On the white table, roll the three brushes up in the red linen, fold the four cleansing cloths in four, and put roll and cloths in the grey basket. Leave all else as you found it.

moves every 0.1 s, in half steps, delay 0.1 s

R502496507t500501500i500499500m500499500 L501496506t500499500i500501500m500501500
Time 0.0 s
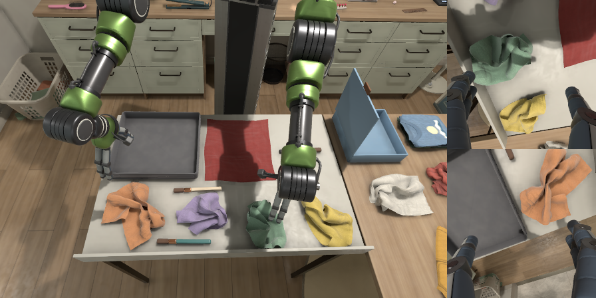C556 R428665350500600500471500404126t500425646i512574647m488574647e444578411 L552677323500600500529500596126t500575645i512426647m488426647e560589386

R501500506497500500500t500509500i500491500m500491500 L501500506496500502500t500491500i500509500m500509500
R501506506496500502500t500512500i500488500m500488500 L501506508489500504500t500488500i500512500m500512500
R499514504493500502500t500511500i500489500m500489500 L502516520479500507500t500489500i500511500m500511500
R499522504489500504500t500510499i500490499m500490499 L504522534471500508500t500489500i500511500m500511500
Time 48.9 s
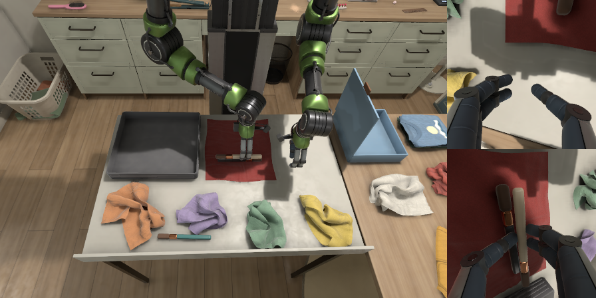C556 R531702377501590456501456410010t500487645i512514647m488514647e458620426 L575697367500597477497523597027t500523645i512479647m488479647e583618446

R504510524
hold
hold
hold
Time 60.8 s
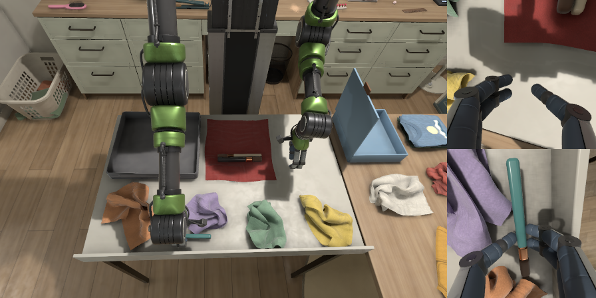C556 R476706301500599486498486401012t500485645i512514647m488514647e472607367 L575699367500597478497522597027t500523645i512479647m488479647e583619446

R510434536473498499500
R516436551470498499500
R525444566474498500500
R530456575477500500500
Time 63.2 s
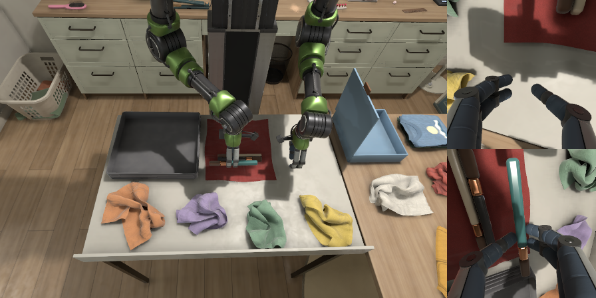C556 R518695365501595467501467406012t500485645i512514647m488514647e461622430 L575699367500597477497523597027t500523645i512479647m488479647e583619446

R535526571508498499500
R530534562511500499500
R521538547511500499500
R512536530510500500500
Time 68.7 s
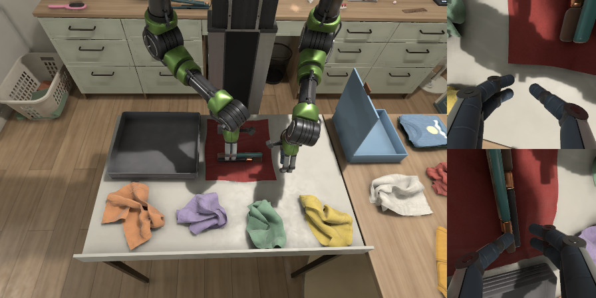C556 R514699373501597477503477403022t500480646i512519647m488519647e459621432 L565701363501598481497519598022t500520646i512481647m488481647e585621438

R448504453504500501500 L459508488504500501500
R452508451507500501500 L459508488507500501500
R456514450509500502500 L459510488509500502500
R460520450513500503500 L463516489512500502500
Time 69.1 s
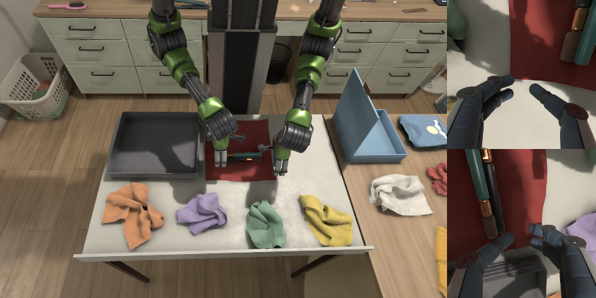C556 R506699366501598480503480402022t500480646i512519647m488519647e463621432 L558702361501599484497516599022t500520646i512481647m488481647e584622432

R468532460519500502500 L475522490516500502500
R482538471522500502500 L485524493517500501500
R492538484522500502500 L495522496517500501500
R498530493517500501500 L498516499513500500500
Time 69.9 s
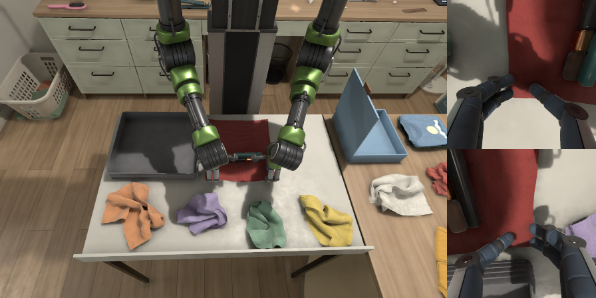C556 R500708358500600498504498400022t500480646i512519647m488519647e471623418 L553708359500600497497503600022t500520646i512481647m488481647e580623420

hold
hold
R500502500 L500502503
R499506502500502500500 L499508504
R499512504501502498500 L499512504502500501500
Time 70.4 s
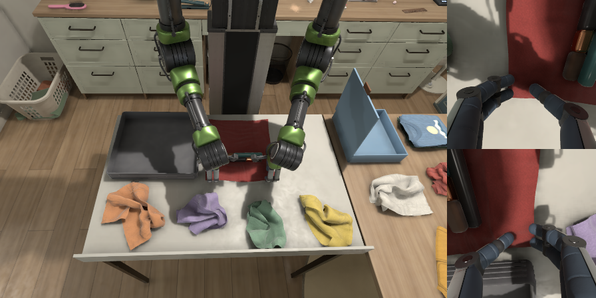C556 R500708358500600498504498400022t500480646i512519647m488519647e471623417 L553708359500600497497503600022t500520646i512481647m488481647e580623420

R499514504 L499516504
R499514504 L500514503
R500510503 L500512503
L500510503500500500500
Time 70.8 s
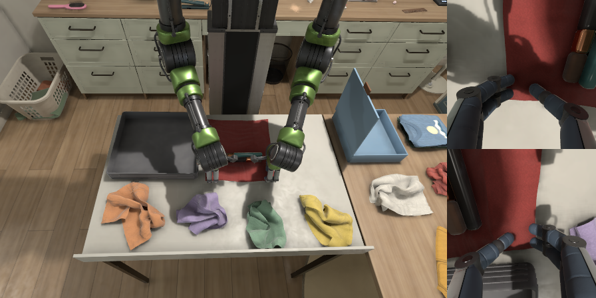C556 R500710358500600498503498400022t500480645i512519647m488519647e471622417 L553710359500600498497502600021t500520645i512481647m488481647e580622419

L500506503
R499506502m500499500 L502504501
R499504502t500499501
Lt500502501m500499500
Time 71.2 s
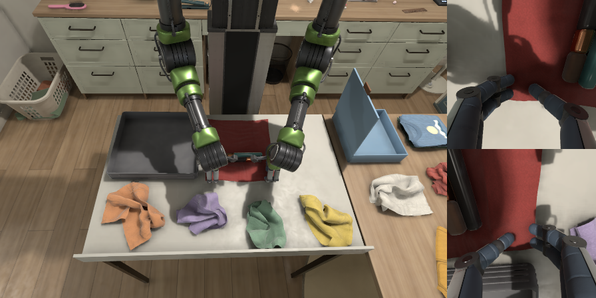C556 R500710359500600498503498400021t500480645i512519647m488519647e471623417 L553710359500600499497501600021t500519645i512481647m488481647e580622419

hold
L500504503
Rt500498501 Li500499500
Ri500500499
hold
Lt500502501
hold
R500504503t500503501i500497501m500496500 Lt500497501i500504500m500504500
Rt500505500m500495500 Lt500496500i500505500m500505500
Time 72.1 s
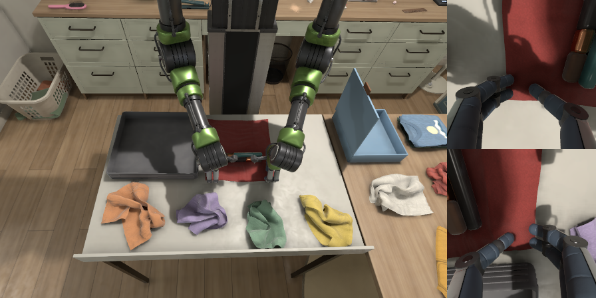C556 R500710359500600499503499400020t500481646i512519646m488518647e471623417 L553710359500600499497501600021t500519645i512481647m488481646e580622419

R501504506i500496501m500495500 L501504506t500495500
R501504506t500506500i500495500m500495500 L501504506t500495500i500505500m500505500
R499504507t500505500i500494500m500495500 L501504508t500495500i500505500m500505500
R500504510t500505500i500494500m500495500 L500504510t500496500i500505500m500505500
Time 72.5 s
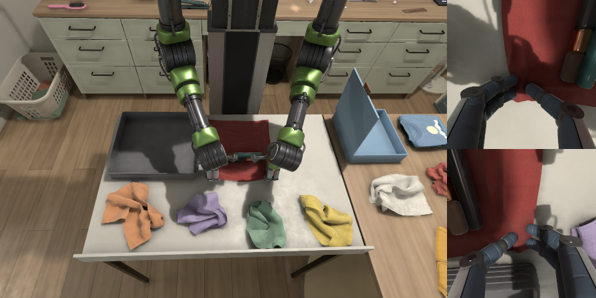C556 R500710359500600499503499400010t500486645i512514647m488513647e471623417 L553710360500600499497501600011t500514645i512486647m488486647e580623419

R498504512t500505500i500495500m500495500 L501504511t500496500i500505500m500505500
R498504512t500504500i500495500m500495500 L501504511t500496500i500505500m500505500
R498504512t500504500i500495500m500495500 L501504511t500496500i500505500m500505500
R498504512t500504500i500495500m500495500 L500504513t500496500i500505500m500505500
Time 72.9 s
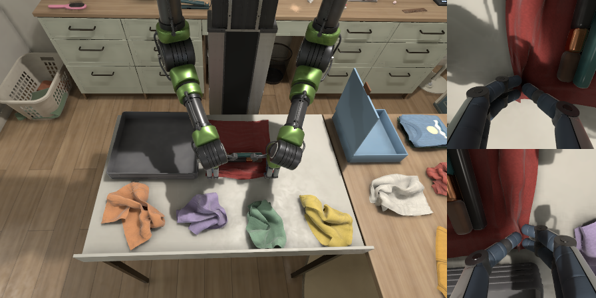C556 R500710361500600498503498400000t500492645i512507647m488507647e471623419 L553710361500600498497502600000t500508645i512493646m488493646e580623421

R498504512t500504500i500495500m500495500 Li500505500m500505500
R498504512t500505500i500494500m500494500 L500506510t500496500i500505500m500505500
Rt500501499i500498499m500498499 L500506510t500496500i500505500m500505500
Rt500506497i500494497m500494497 Lt500495500i500502500
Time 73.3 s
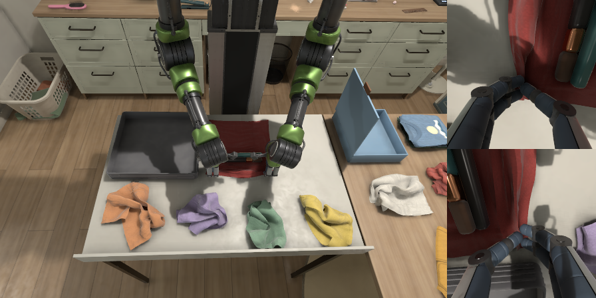C556 R500710361500600498503498400000t500493647i512506648m488506648e470622420 L553710362500600498497502600000t500507646i512495647m488496647e581622422

Rt500510496i500491496m500491496 L501506508t500498499i500503499m500502499
Rt500511495i500490496m500490496 Lt500495497i500506497m500506497
L501504506t500491496i500509496m500509496
L501504506i500510496
Lt500490496
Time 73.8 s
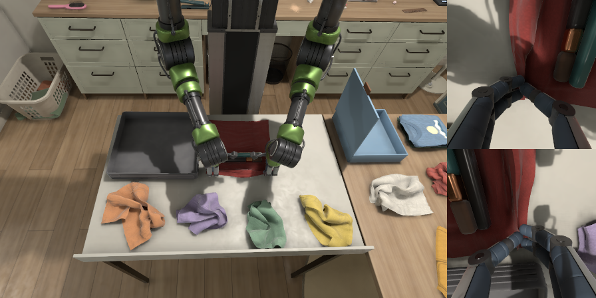C556 R500710362500600498503498400000t500494646i512506647m488505647e470623420 L553710363500600498497502600000t500506646i512496647m488496647e581623422

hold
Li500509496
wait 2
R498498506497500500500 L502498507497500500500
R497492508492500501500 L503492510493500499500
R497482510484502500500 L502482514486500499500
R498474512479502501500t500510496 L499474517478502498500
R499472517474500500500 L499472520474500497500
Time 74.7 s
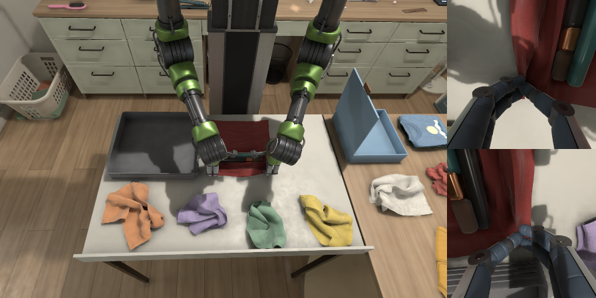C556 R500708362500600493502493400000t500494646i512505647m488505647e468622425 L553708364500600494497506600000t500506646i512496647m488496647e583622427

R499474520473500499500 L500474523473500499500
R499478524471500498500 L500478523472500500500
R499480524471500498500 L500482523472500500500
R499484524473500499500 L500486523472500500500
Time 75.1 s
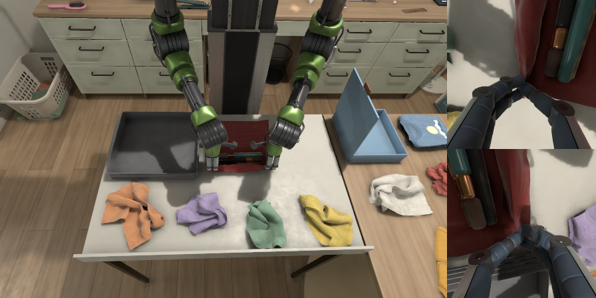C556 R500704365500598480502480402000t500494646i512505647m488505648e464621433 L553704366501598481497519598000t500506646i512496647m488496647e587621435

R500488523474500500500 L500488523474500500500
R499492520480500499500 L499490520480500499500
R500494516484500500500 L500492516486500499500
L500496510490500500500
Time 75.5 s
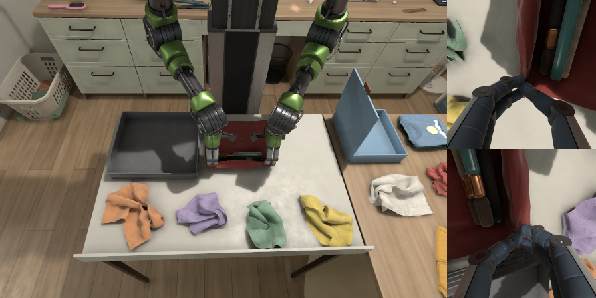C556 R499702368501594465502465406000t500494646i512505647m488505648e456619442 L553702370501594465497535594000t500506646i512496647m488496647e594619445

hold
hold
R499500502
hold
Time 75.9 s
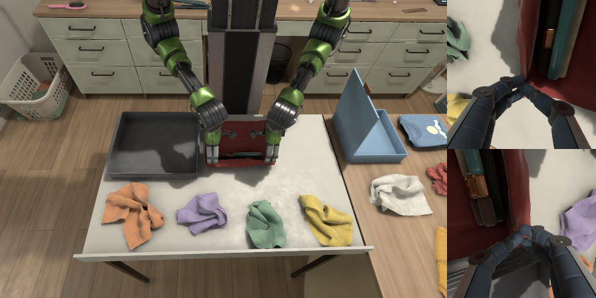C556 R499702369500593463502463407000t500494646i512505647m488505648e455618443 L553702370501593462497538593000t500506646i512496647m488496647e595618446

hold
R501498506496500499500 L501498506497500500500
R501496511491500498500 L500496510493500499500
R499494520486498499500 L499494517486500499500
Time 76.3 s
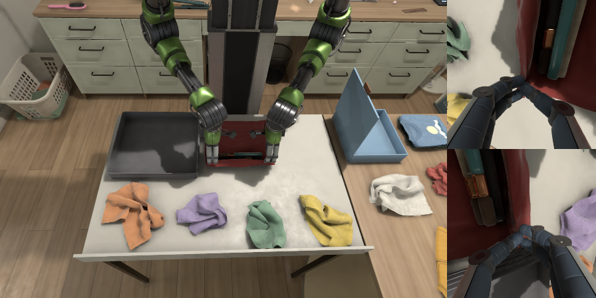C556 R499702369501592462502462408000t500494646i512505647m488505648e455618443 L553702371501592462497538592000t500506646i512496647m488496647e595618446

R500494526480498499500 L499494524480500499500
R499496530477500500500 L498496529477500500500
R499500530476500499500 L499500533476500499500
R499504533476500499500 L498504532476500499500
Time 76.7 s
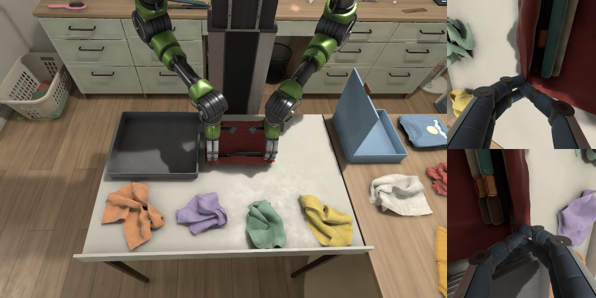C556 R499701373501588452502452412000t500494646i512505647m488505648e449616447 L553701374502588452498548588000t500506646i512496647m488497647e601616449

R499508533476500499500 L499508533476500499500
R499510533474500500500 L499510533477500500500
R498512534476500499500 L501512534476500501500
R498514532478500498500 L501514531477502500500
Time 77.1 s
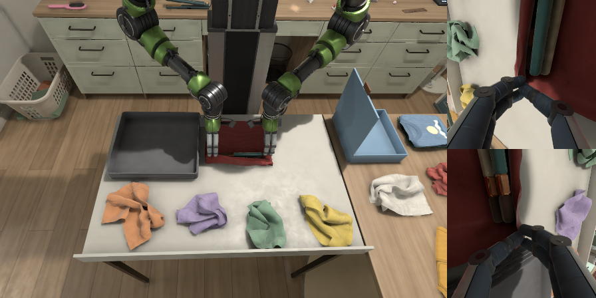C556 R499702378501580440502440420000t500494646i512505647m488505648e438613446 L553702379503581441498559581000t500504645i512498647m488498647e611613449

R498516529481498498500 L500516528479502501500t500501500i500498500m500498500
R498514522486498499500 L498514522484502500500
R499512517488498498500 L499512517489500501500i500499500
Lt500498499i500501499m500501499
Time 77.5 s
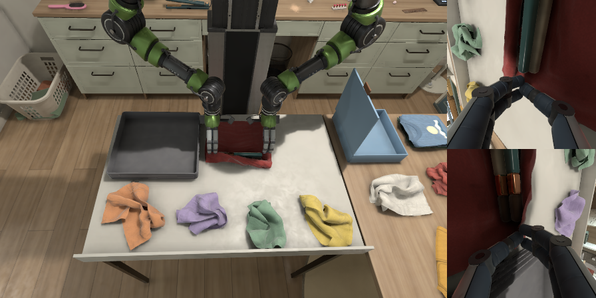C556 R499704382502573432502432427000t500494646i512505647m488505648e428611437 L553704384502573432498569573000t500506645i512496647m488496647e621611440

hold
Li500502499m500502499
Lt500498499
hold
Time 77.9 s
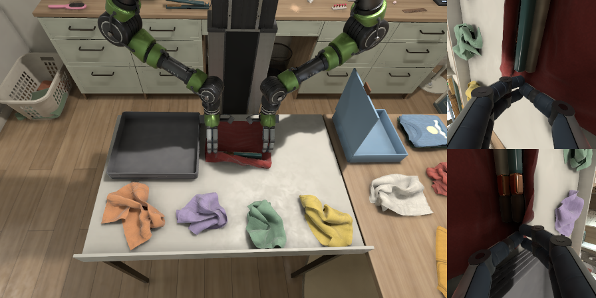C556 R499705383503572431502431428000t500494646i512505647m488505648e427611435 L553705384502572431498569572000t500505645i512496646m488496647e622611439

hold
Lt500498499
hold
R501498498 L500496500503498502500t500500499i500500499m500500499
R501496496502502501500 L500490500505494507500t500509501i500491501m500491501
R501494493504502501500 L500482497511486512500t500515501i500488500m500484500
R502490488507500501500 L501474496516480518500t500519500i500482500m500479500
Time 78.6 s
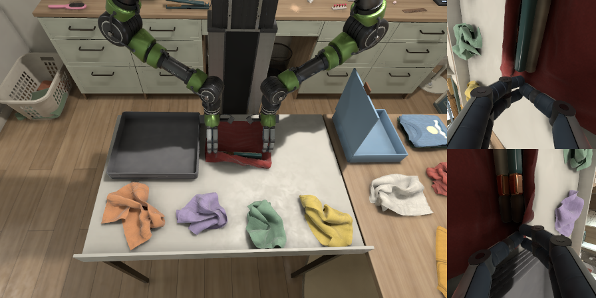C556 R499704382502572431502431428000t500494646i512505647m488505648e428611436 L553704384502573432497568573000t500507645i512495646m488495646e622611440

R501490486507500501500 L499472492518474522500t500515500i500484500
R501488483507500501500 L500474490520470523500
R499490482509500502500 L500478487520470523500
R499490482510500500500 L500482484520468523500m500499500
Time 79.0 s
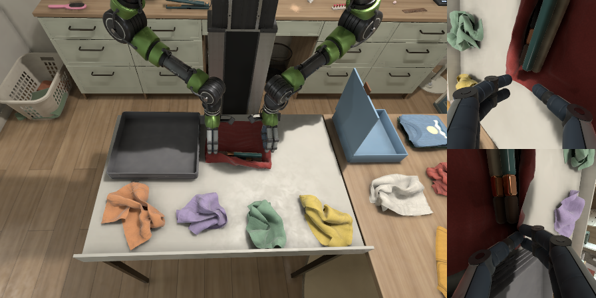C556 R499703380502575434502434425000t500494646i512505647m488505648e432611441 L553700383502580440477558578034t500526645i512476647m488475646e617610452

R499490482510500500500 L498484480521468522500
R499492482510502500500 L499486479522468520500
R501494480510500500500 L497486478522468520500
R502496478512500502500 L499488476521468519500
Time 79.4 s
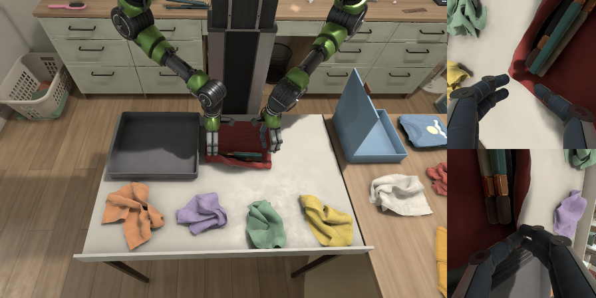C556 R499701377501579439502439421000t500494646i512505647m488505648e437612446 L553697380502587451457545578035t500527645i512474647m488474646e607611459

R502498478512500502500 L499490476522466517500
R502498478512500502500 L500492474522466515500
R499500479513502500500 L500492474522464515500
R499500479513502500500 L499494476520464513500
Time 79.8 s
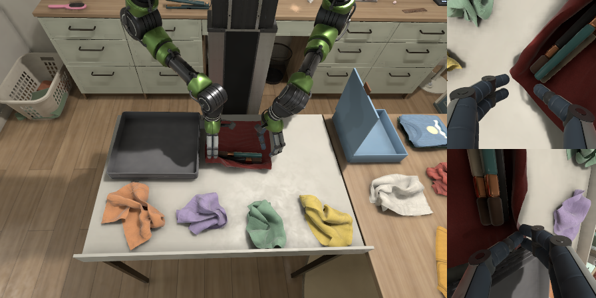C556 R499701374501582443502443418000t500494646i512505647m488505648e441614447 L552696377501592461441532574035t500527645i512474647m488474646e600613459

R499502479513500500500 L497496475520462513500
R501502480512500502500 L496500476518462512500
R501504480512500502500 L496500476517462511500
R501504480512500502500 L496502479518462509500
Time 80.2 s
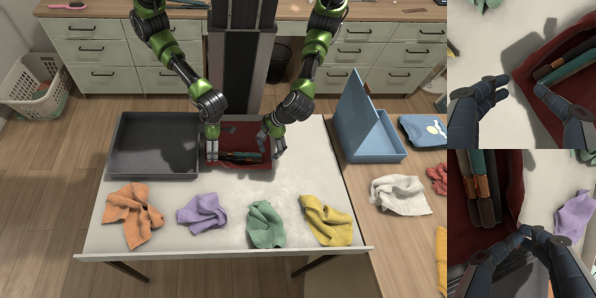C556 R499702371501587450502450413000t500494646i512505647m488505648e449616446 L552695373501596473422517561035t500527645i512474647m488474646e592616455

R501504480513500500500 L495502478518462509500
R499508482513500500500 L495504478518460509500
R498510483511500499500 L493504477517460508500
R498512486510500500500 L492506478518460506500
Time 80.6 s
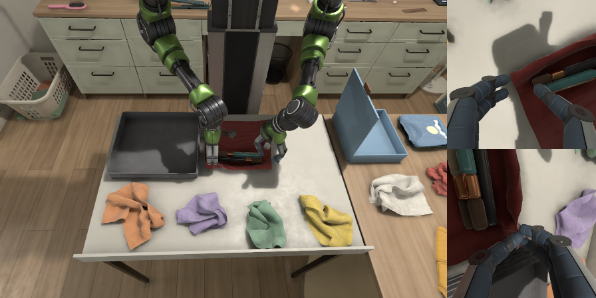C556 R499702368501589455502455411000t500494646i512505647m488505648e453617444 L551696370501598482412509546035t500527645i512474647m488474646e589617452

R500512487510500500500 L493506479516462505500
R499514489 L492508481516464505500
R500512490507500501500 L495506483513470503500
R499510494 L494506488512476502500
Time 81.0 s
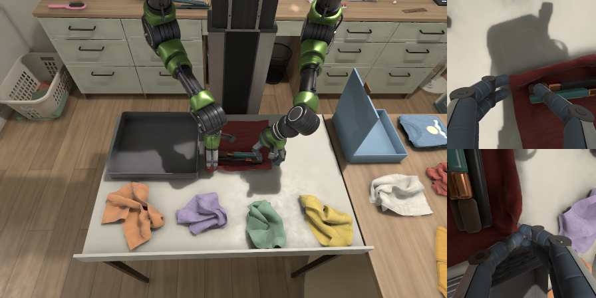C556 R499705366501592460502460408000t500494646i512505647m488505648e457619441 L550697367500600492403502526035t500527645i512474647m488474646e587619447

L498504493507484501500
R500502500
R500500500
hold
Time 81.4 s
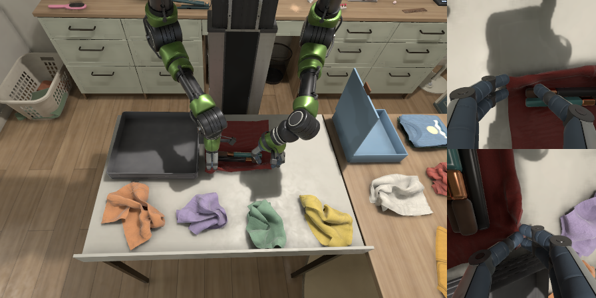C556 R499706365501593462502462407000t500494646i512505647m488505648e458619440 L549698365500600497401500515035t500527645i512474647m488474646e586620445

hold
R499494502
R499486504
R498478509
R497474513
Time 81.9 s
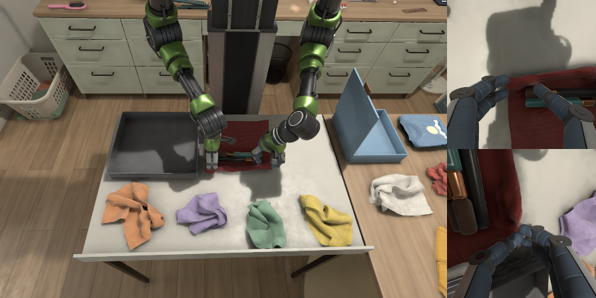C556 R499705365501593462502462407000t500494646i512505647m488505648e458619440 L549698365500600497401500515035t500527645i512474647m488474646e586620445

R496476518501500498500
R496484525503500500500
R496498525504500501500
R497512523507500501500
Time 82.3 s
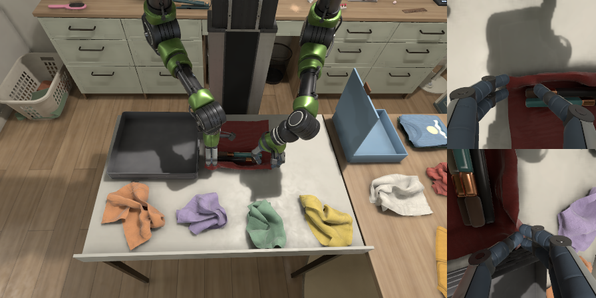C556 R498701368501593463502463407000t500494646i512505647m488505648e456618443 L549698365500600497401500515035t500527645i512474647m488474646e586620445

R498522522510500500500
R498526519511500499500
R498526519513500500500
R498522516513500500500
